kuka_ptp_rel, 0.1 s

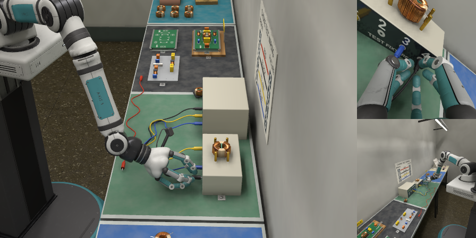R joints 26 67 89 -60 -44 133, 757 -171 49, 82 27 -50, 15 -95 -27, 27, tips 0 -22 147, 20 -7 147, 13 17 147, -13 17 146, -20 -7 146. Torso joints 777. Base. Camera 1148 -1272 1037, -30 78 -55, 94 35 -1

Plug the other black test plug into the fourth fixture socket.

PTP_REL {A1 0.07, A2 0.11, A3 0.07, A4 0.49, A5 -0.42, A6 -0.70}
GRIP(27.5)
